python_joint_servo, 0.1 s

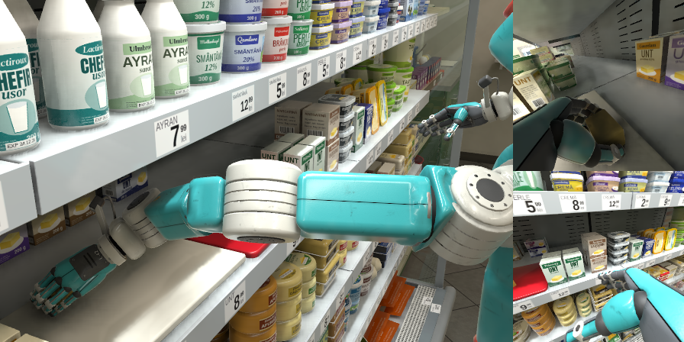R joints 63 46 -37 101 -99 61 -119, 407 -79 150, 0 82 -57, 100 0 -1, 63, tips 10 -8 81, 14 69 82, 3 70 83, -8 70 80, -19 69 68. L joints -56 105 25 62 49 -62 152, 271 592 30, 41 50 -76, 67 -74 -12, 39, tips 10 -5 82, 14 -56 83, 3 -52 83, -9 -51 80, -18 -53 74. Torso joints 590. Camera -401 533 421, 89 -30 -34, -32 -95 0
right.servo_j([1.093, 0.803, -0.654, 1.759, -1.735, 1.059, -2.068])
right.gripper.move(0.063)
right.move_thumb(0.010, -0.008, 0.081)
right.move_index(0.014, 0.069, 0.082)
right.move_middle(0.003, 0.070, 0.083)
right.move_ring(-0.008, 0.070, 0.080)
right.move_little(-0.019, 0.069, 0.068)
left.servo_j([-0.981, 1.826, 0.436, 1.075, 0.863, -1.082, 2.645])
left.gripper.move(0.039)
left.move_thumb(0.010, -0.005, 0.082)
left.move_index(0.014, -0.056, 0.083)
left.move_middle(0.003, -0.052, 0.083)
left.move_ring(-0.009, -0.051, 0.080)
left.move_little(-0.018, -0.053, 0.074)
torso.move(0.590)

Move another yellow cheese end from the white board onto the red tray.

right.servo_j([1.094, 0.801, -0.654, 1.757, -1.735, 1.059, -2.069])
left.servo_j([-0.982, 1.827, 0.437, 1.074, 0.863, -1.082, 2.643])
left.move_thumb(0.010, -0.003, 0.082)
left.move_index(0.014, -0.053, 0.083)
left.move_ring(-0.009, -0.049, 0.080)
left.move_little(-0.018, -0.057, 0.072)
